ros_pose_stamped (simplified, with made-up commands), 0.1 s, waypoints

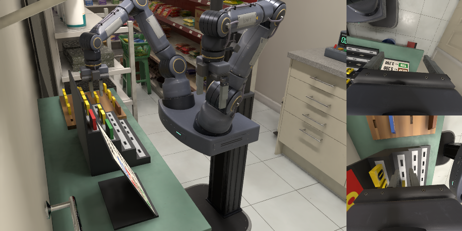R 456 -159 195, 0 0 -100, -99 11 0, 26. L 241 360 331, 0 0 -100, 0 100 0, 110. Base. Camera 788 1098 724, -44 -78 -45, -87 49 0
right_pose: {position: {x: 0.4563, y: -0.1587, z: 0.1952}, orientation: {x: 0.669, y: -0.743, z: -0.002, w: 0.001}}
right_gripper: {position: 0.0259}
left_pose: {position: {x: 0.2408, y: 0.3603, z: 0.3307}, orientation: {x: 0.000, y: -1.000, z: 0.001, w: 0.001}}
left_gripper: {position: 0.1100}
base: {forward: 0.0000, left: 0.0000, turn_left: 0.000}

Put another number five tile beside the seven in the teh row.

right_pose: {position: {x: 0.4508, y: -0.1876, z: 0.1893}, orientation: {x: 0.667, y: -0.745, z: 0.000, w: 0.000}}
left_pose: {position: {x: 0.2402, y: 0.3600, z: 0.3310}, orientation: {x: 0.000, y: -1.000, z: 0.000, w: 0.000}}
base: {forward: -0.0001, left: -0.0001, turn_left: 0.000}
